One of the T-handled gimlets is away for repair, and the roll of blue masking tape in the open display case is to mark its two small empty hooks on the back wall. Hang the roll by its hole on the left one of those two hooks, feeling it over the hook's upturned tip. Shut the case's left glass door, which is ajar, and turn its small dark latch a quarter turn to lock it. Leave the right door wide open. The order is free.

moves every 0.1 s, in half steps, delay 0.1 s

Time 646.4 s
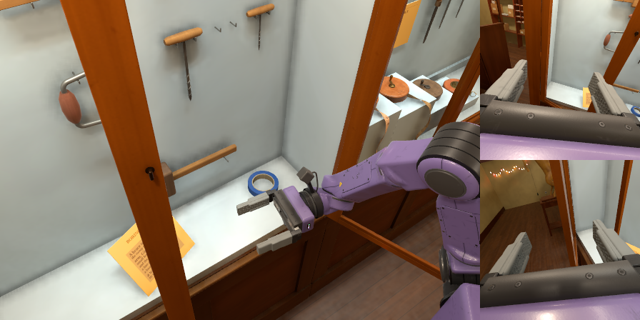C547 R497679370408507461460500592094e572606352 L471618244424507564565506576094e556663156

hold
R498502502
R492512510498502494500
R479528527493504486500
R464550550487508477500
R451574572483512467500
R444602597480518457500e438548555
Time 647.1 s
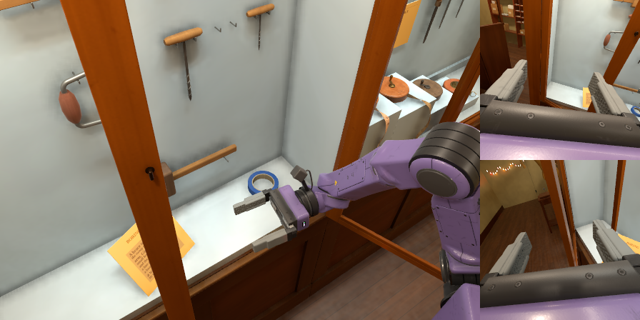C547 R493685376408513462463508593094e567609356 L471618244424507564565506576094e556663156

R443628619478524449500e431564565
R450652640480532445500e427580571
R465672662481540441500e425596573
R484686679487546436500e431610573
R508692694491552436500e441620573
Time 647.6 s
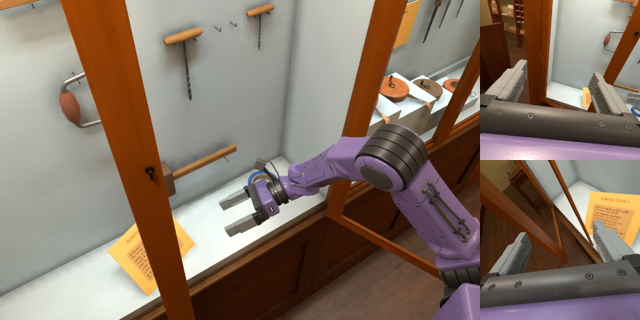C547 R482711400412540474487531594094e554623369 L471618244424507564565506576094e556663156

R533690703499558440500e455626568
R557678706506560444500
R575658701514558449500
R586632688518556457500
R588604670522550465500
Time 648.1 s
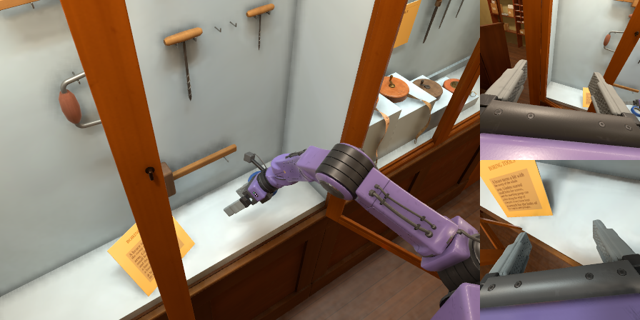C547 R489752444434575505539528588094e544651385 L471618245424507564565506576094e556663156

R582578647525542473500
R571556619523534479500e515572529
R556536588519526485500
R537520556514516491500
R519508527508508496500
